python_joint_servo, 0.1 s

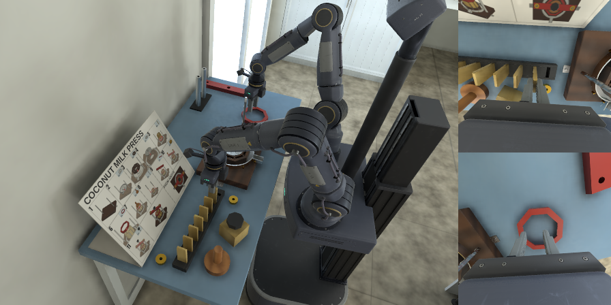R joints 24 17 2 115 -29 44 21, 368 -356 69, 0 0 -100, -39 -92 0, 34. L joints -7 27 4 107 -27 52 18, 433 170 102, 0 0 -100, -17 -98 0, 7. Torso joints 476. Base. Camera 303 865 1005, 9 -69 -72, -98 -19 7
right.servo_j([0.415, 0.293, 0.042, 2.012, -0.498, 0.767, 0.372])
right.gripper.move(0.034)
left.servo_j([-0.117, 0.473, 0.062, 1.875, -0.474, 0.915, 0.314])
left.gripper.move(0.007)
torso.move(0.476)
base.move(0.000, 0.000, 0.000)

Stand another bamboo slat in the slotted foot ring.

left.servo_j([-0.158, 0.458, 0.072, 1.814, -0.444, 1.003, 0.356])
left.gripper.move(0.000)
